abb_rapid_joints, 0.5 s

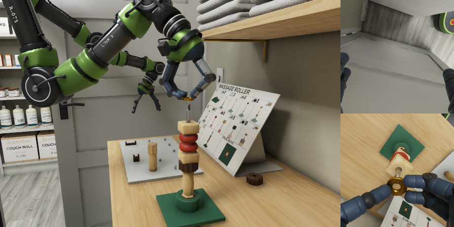R joints 36 9 122 -15 -88 -162, 436 -519 288, 5 -5 -100, -51 86 -7, 15, tips 0 -16 129, 12 16 131, -12 16 131. L joints 2 48 28 -1 -116 -2, 636 241 108, 0 0 -100, -100 0 0, 126, tips 0 75 145, 12 -74 147, -12 -74 147. Torso joints 816. Base. Camera 141 -995 378, 45 87 -22, 89 -46 -1
T_ROB_R: MoveAbsJ [36.5,8.6,122.0,-14.8,-88.3,-162.2], vmax, fine, tool0;
T_ROB_R: g_MoveTo 15.0;
T_ROB_R: Set_thumb [0.0,-16.3,129.3];
T_ROB_R: Set_index [11.5,15.7,130.8];
T_ROB_R: Set_middle [-11.5,15.9,130.6];
T_ROB_L: MoveAbsJ [1.9,47.5,28.3,-1.4,-115.8,-2.1], vmax, fine, tool0;
T_ROB_L: g_MoveTo 126.1;
T_ROB_L: Set_thumb [0.0,75.2,145.4];
T_ROB_L: Set_index [11.5,-74.1,146.5];
T_ROB_L: Set_middle [-11.5,-74.1,146.5];
Set_torso [815.9];
Set_base [0.0,0.0,0.0];

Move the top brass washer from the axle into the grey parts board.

T_ROB_R: MoveAbsJ [36.5,10.2,123.0,-14.7,-90.9,-162.9], vmax, fine, tool0;
T_ROB_R: g_MoveTo 0.1;
T_ROB_R: Set_thumb [0.0,-11.6,126.9];
T_ROB_R: Set_index [11.5,12.1,129.0];
T_ROB_R: Set_middle [-11.5,11.7,128.9];
T_ROB_L: MoveAbsJ [1.9,47.5,28.4,-1.4,-115.8,-2.1], vmax, fine, tool0;
Set_base [0.0,0.1,0.0];
